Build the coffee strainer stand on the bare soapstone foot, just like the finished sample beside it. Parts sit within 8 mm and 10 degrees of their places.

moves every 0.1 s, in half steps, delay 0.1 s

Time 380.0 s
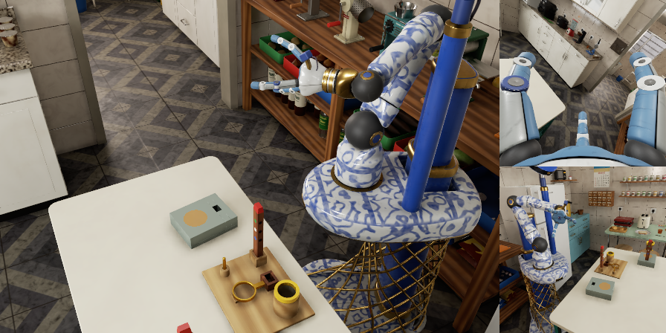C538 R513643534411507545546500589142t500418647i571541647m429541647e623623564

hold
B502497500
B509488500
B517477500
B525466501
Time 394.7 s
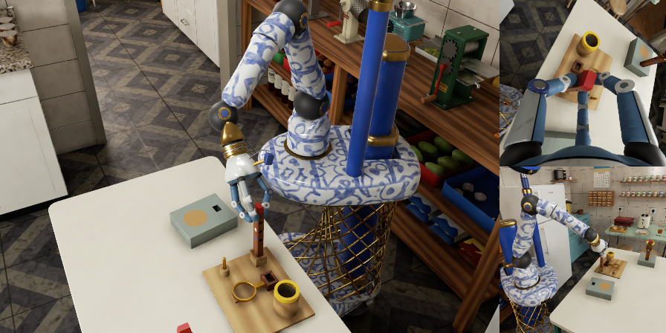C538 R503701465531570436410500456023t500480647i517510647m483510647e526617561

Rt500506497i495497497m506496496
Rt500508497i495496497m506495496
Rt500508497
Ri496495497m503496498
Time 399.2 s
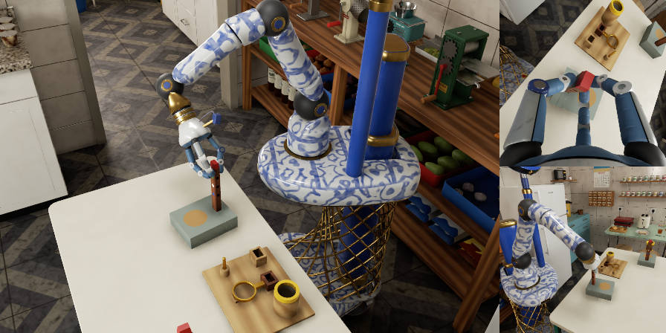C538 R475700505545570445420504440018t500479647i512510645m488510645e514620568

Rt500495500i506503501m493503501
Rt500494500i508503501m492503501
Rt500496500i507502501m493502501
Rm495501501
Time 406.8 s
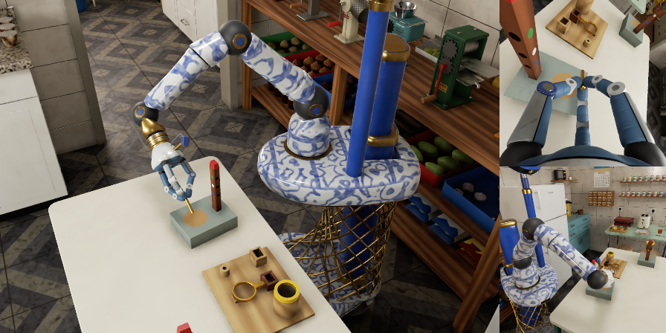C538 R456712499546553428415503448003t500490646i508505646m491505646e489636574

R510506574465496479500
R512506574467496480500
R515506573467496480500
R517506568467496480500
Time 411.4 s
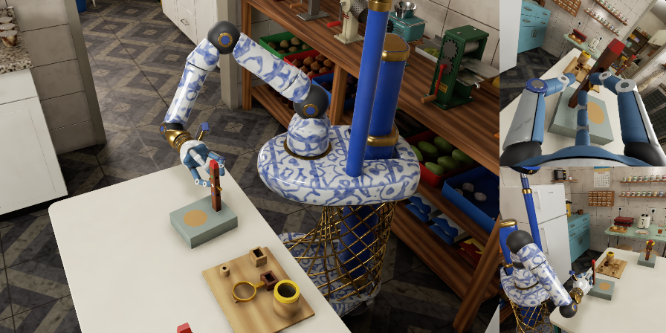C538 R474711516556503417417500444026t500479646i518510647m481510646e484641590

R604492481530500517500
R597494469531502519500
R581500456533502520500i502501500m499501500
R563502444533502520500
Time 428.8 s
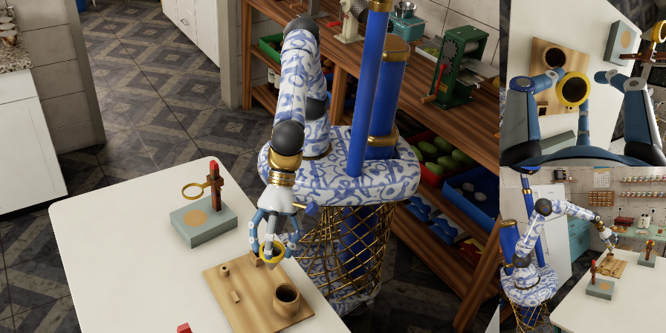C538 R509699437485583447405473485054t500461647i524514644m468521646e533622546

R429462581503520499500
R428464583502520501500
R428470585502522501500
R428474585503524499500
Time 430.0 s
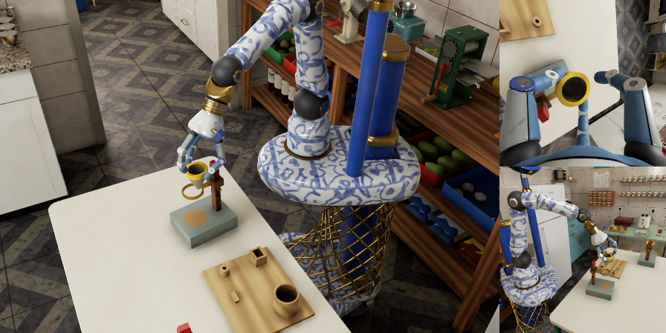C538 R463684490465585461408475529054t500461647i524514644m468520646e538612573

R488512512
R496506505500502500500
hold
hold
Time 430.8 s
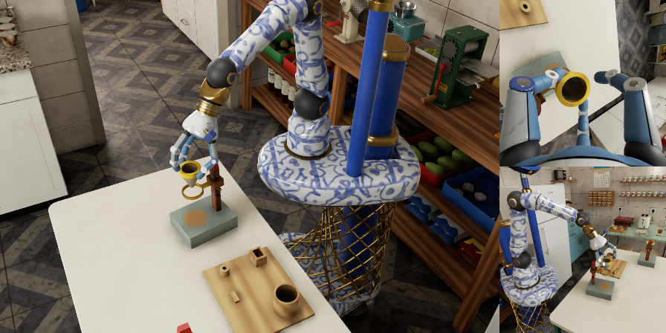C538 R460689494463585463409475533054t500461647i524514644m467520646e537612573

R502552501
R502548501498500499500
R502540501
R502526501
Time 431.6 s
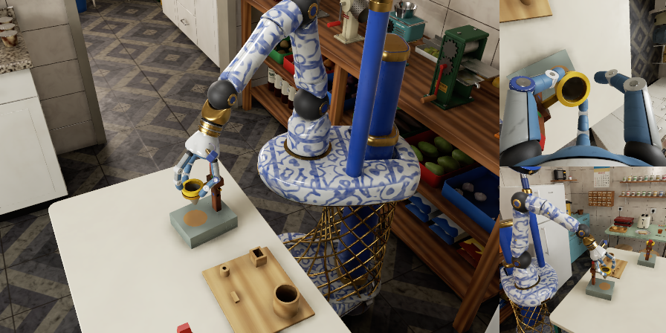C538 R460703494464585462409476533054t500461647i524514644m467520646e533614570

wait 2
Rt500504499m503495499
Rt500501500m501500500
R500500500t500499500i501501500m499500500
Rt500498500i502501500m499500500
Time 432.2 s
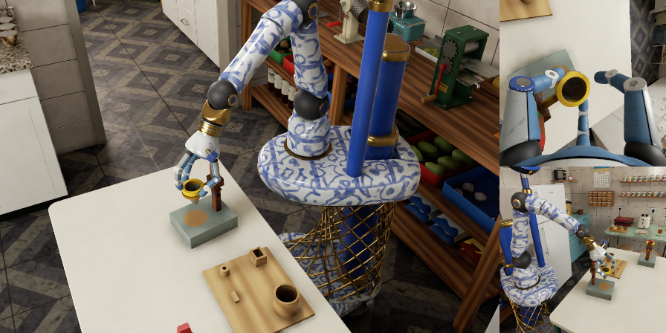C538 R460703494464585462409476533055t500460647i524514644m467521646e533614570

Rt500498500i503502500m498500500
Rt500497500i503502500m497501500
Rt500492500i512507501m492504500
Ri514507502m493503500
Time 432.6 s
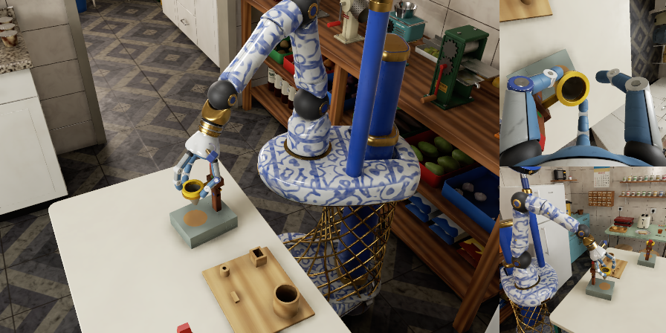C538 R460703494464585462409476533060t500458647i527516644m465522646e533614570

Rt500496500i512506502
Ri507504501m498500500
hold
hold
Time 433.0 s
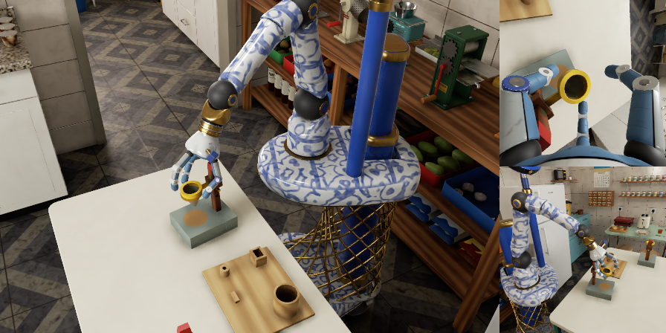C538 R460703494464585462409476533080t500451647i541523647m459524646e533614570

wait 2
R500478500t500498500i503501500m497501500
R502454501t500501500i500499500m500500501
R506430507503500499500i499500500m501500500
R508416512504498500500
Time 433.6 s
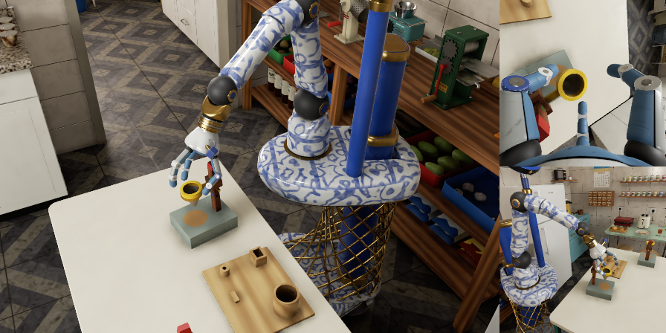C538 R461699494464585462409476533083t500451647i543524647m457525647e535613571

R515408517504494500500i499500500
R519408521504492500500
R518426519504494500500
R512450512504496500500
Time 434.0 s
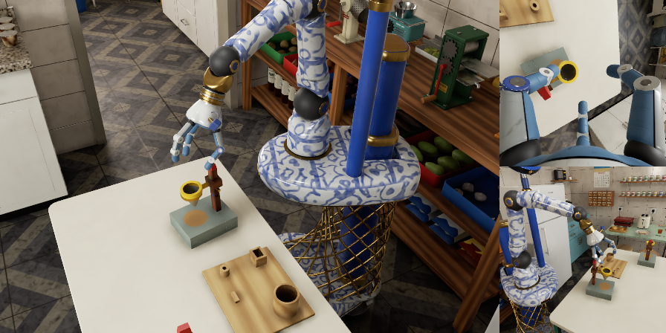C538 R464680497466586463408475529080t500452647i542524647m459524647e541611578

R504476506
R501490503
hold
hold
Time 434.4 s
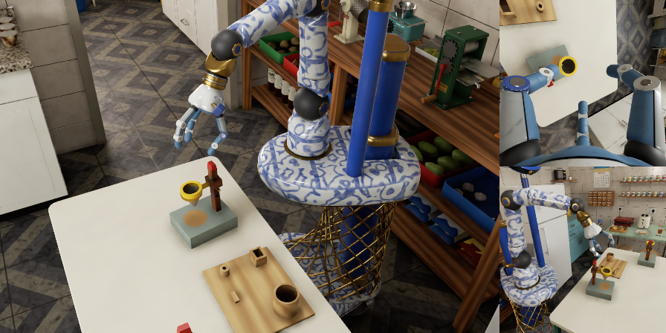C538 R465673499466587465407475527080t500452647i542524647m459524647e543611579

hold
hold
hold
hold
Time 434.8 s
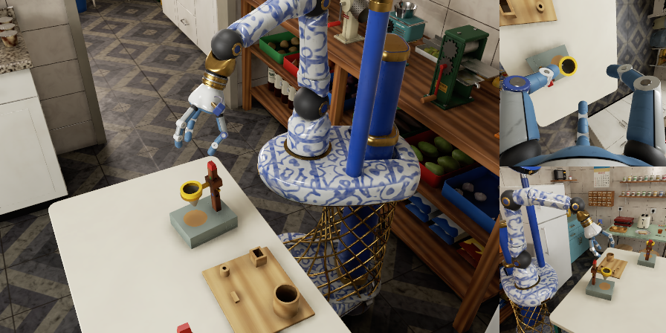C538 R465673499466587465407475527080t500452647i542524647m459524647e543611579

hold
hold
hold
hold
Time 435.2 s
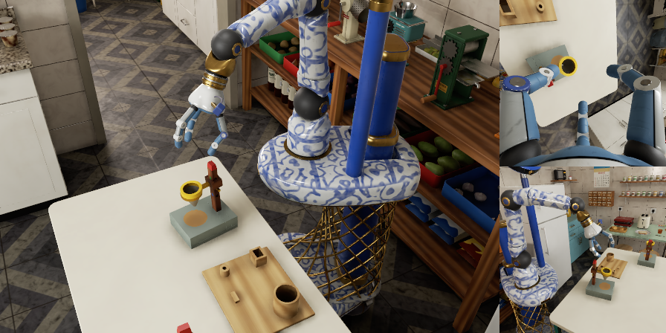C538 R465673499466587465407475527080t500452647i542524647m459524647e543611579

done
